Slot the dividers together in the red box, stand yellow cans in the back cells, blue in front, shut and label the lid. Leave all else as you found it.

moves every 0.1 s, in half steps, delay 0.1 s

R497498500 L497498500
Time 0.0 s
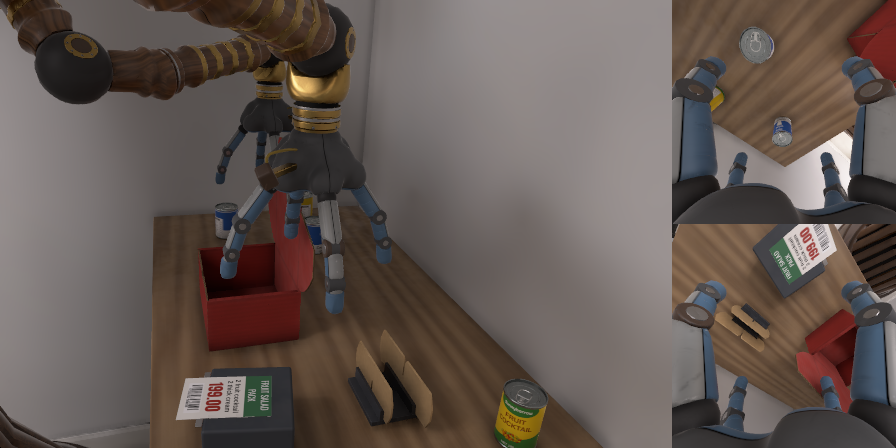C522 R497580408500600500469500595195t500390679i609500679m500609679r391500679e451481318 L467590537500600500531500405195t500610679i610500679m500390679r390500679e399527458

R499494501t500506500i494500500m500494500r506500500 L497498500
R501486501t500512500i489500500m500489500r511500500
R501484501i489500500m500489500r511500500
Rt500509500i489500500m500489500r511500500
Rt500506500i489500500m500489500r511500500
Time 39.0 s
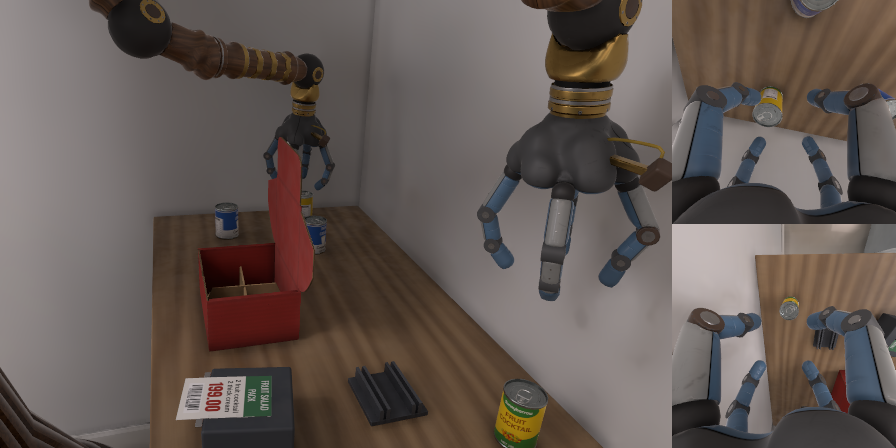C522 R571567388510599503411508546094t500443679i556500679m500557679r444500679e475454345 L482604577494599509476507403094t500557679i557500679m500443679r444500679e411511500

L516498538501538499500
L512500528501528499500
L503500514501512499500
L497498503
hold
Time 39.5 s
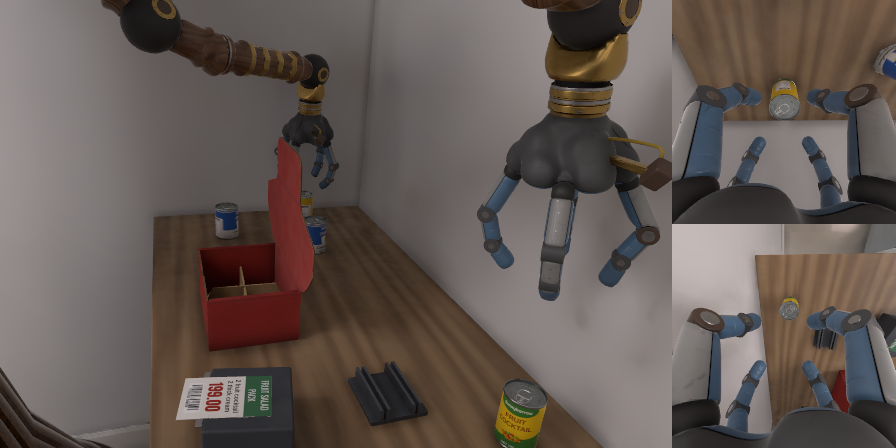C522 R571567388510599503411508546094t500443679i556500679m500557679r444500679e475454344 L486604584496599511454508412094t500557679i557500679m500443679r444500679e413509507

hold
hold
hold
R496494504 L497500500
hold
hold
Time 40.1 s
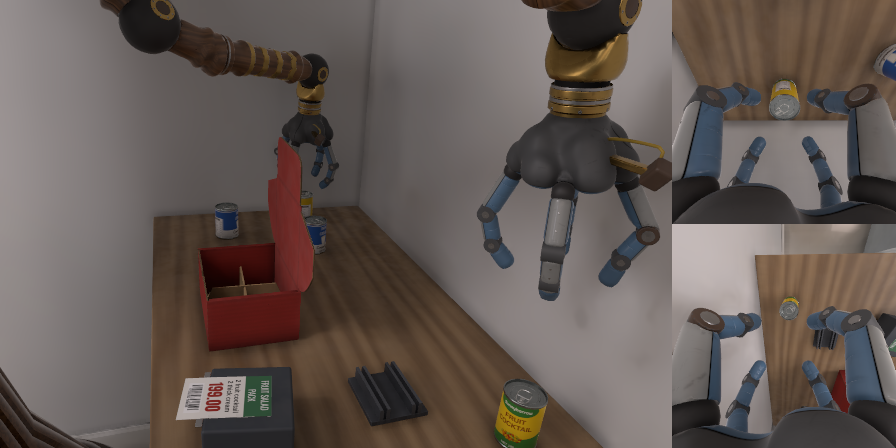C522 R570567388510599503411508546094t500443679i556500679m500557679r444500679e475454344 L486604584496599511454508411094t500557679i557500679m500443679r444500679e413510507

hold
R497498500
R497502503
R497508503e505516515 L496498502e511500500
R496512502e505522513 Le511508497
R496516502e503526511 L497496500e510516498
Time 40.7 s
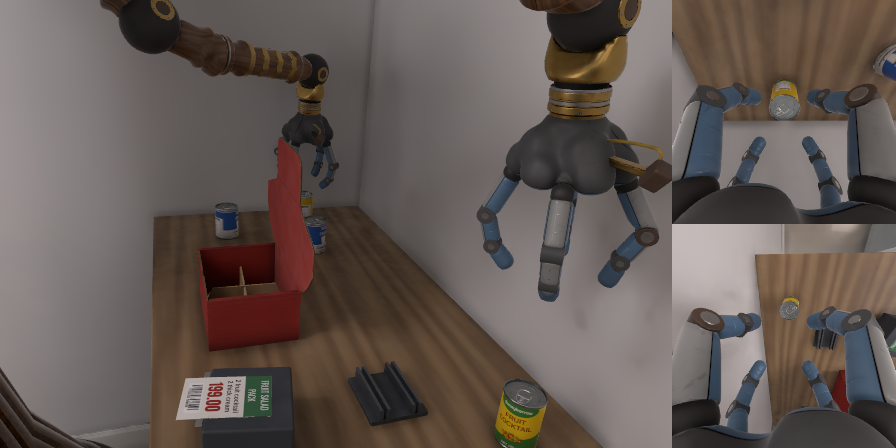C522 R571568388510599503411508546094t500443679i556500679m500557679r444500679e476455345 L486604584496599511454508411094t500557679i557500679m500443679r444500679e413510506

R497520500e505530513 Le508518500
R496526502e505536513 Le508522500
R496530502e505540513 Le510524498
R496532502e505542513 Le510528498
R499534501e505544513 Le510530498
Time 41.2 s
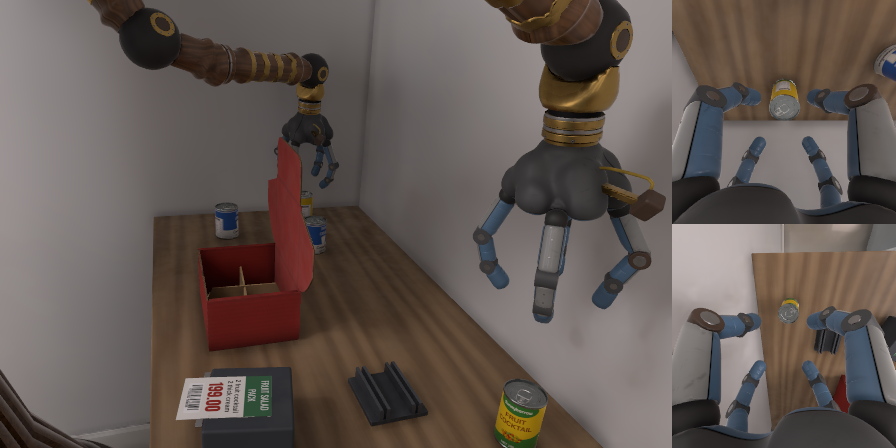C522 R571575388510599504411508546094t500443679i556500679m500557679r444500679e475463345 L486603584496599511454508411094t500557679i557500679m500443679r444500679e414518504

R497536503e505546513 Le511530497
R496538502e505548513 Le513530498
R496540502e505548513 Le513530498
R497540500e505548513 Le513530498
R496538502e505548513 Le513530501
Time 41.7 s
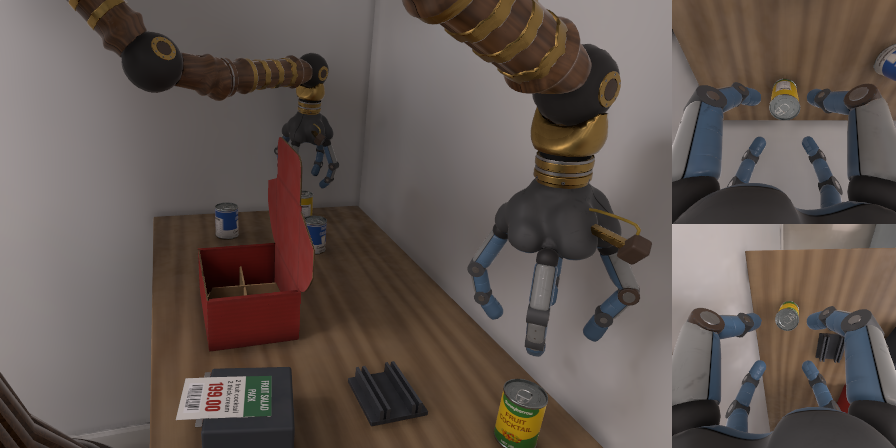C522 R571587388510599503411508546094t500443679i556500679m500557679r444500679e476474345 L486603584496599511454508411094t500557679i557500679m500443679r444500679e415528501

R496536502e503546511 Le513528501
R496534502e505544513 L497500500e513526501
R497532500e505542513 Le513524501
R497528500e505538513 Le513520501
R497524503e505534513 Le513516504
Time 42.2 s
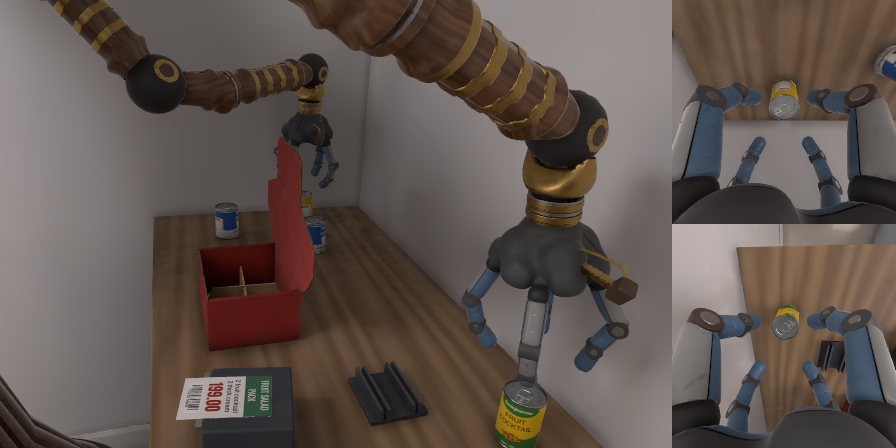C522 R571599388510599503411508546094t500443679i556500679m500557679r444500679e476487345 L486604584496599511454508411094t500557679i557500679m500443679r444500679e417539499

R497520503e505530513 Le510512504
R496516502e505526513 L496502502e509510505
R496510502e505520513 Le509506505
R497504500
R497500500
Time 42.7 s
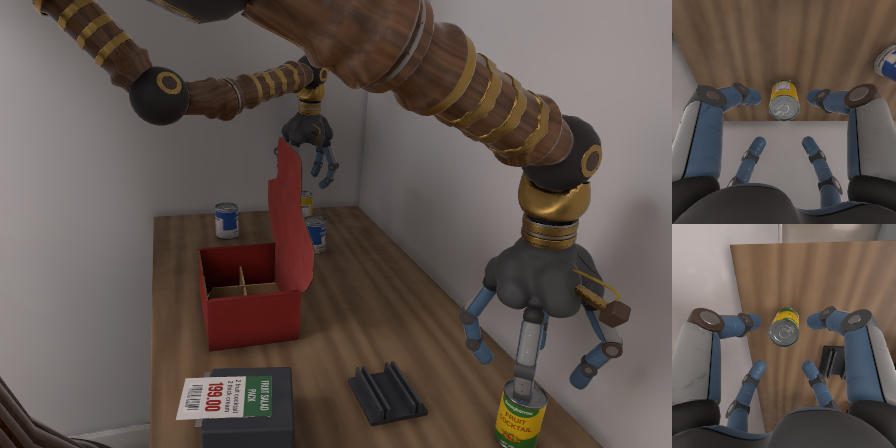C522 R571604388510599503411508546094t500443679i556500679m500557679r444500679e476491345 L485604584496599511454508411094t500557679i557500679m500443679r444500679e418542499

hold
hold
hold
Re499520510
R497498503e492536509
Re488546510
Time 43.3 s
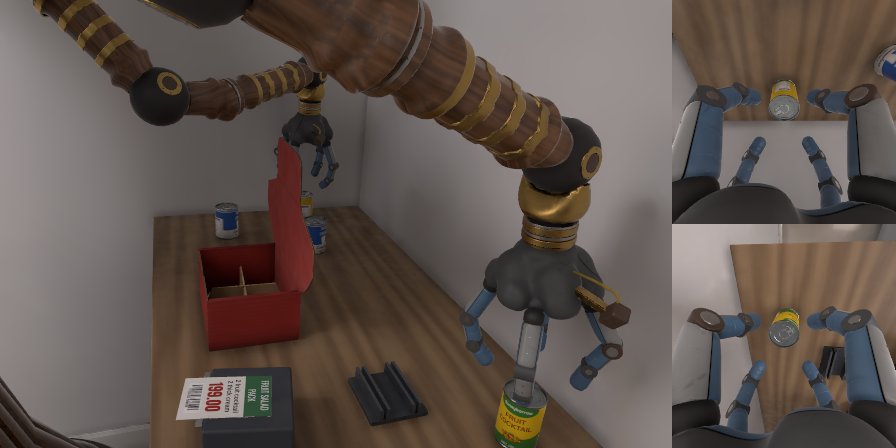C522 R571604388510599504411508546094t500443679i556500679m500557679r444500679e475493344 L485604584496599511454508411094t500557679i557500679m500443679r444500679e418542499

Re488546513
Re486548514
Re486548517
Re486546520
Re489542523
